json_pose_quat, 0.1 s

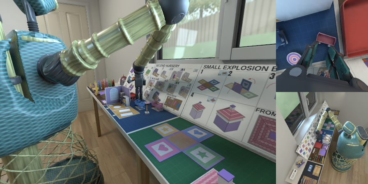R 532 -292 28, -2 3 -100, 81 59 1, 36. Camera -195 -868 304, 76 61 -24, 62 -79 -5
{"arm": {"position": [0.532, -0.292, 0.028], "rotation": [0.016, -0.452, -0.892, -0.011], "gripper": 0.036}}

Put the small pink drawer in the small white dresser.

{"arm": {"position": [0.531, -0.292, 0.041], "rotation": [0.015, -0.452, -0.892, -0.011], "gripper": 0.032}}
